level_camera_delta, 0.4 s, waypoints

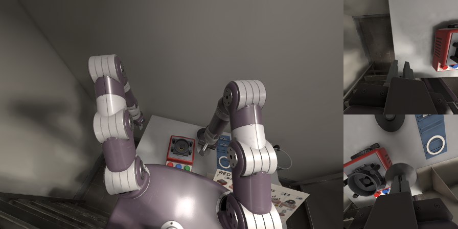R 198 761 301, 0 100 2, 92 1 -39, 7. L -209 721 428, 0 100 0, 87 0 -50, 17. Base. Camera 972, 0 81 59, 100 0 0

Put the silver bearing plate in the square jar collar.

R371481534499476500493 L499500500500500500500 B500500500
